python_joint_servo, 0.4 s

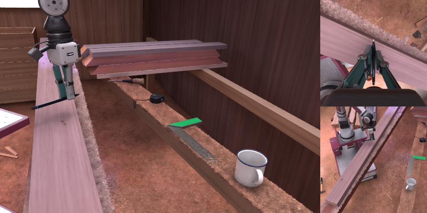R joints 10 8 49 128 -9 46 -27, 596 211 248, 2 2 -100, 95 -31 1, 8. Torso joints 361. Camera 1121 -313 532, -37 83 -42, 91 42 3
arm.servo_j([0.177, 0.144, 0.855, 2.229, -0.151, 0.797, -0.475])
arm.gripper.move(0.008)
torso.move(0.361)

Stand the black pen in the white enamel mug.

arm.servo_j([0.150, 0.246, 0.785, 2.093, -0.221, 0.667, -0.385])
arm.gripper.move(0.000)
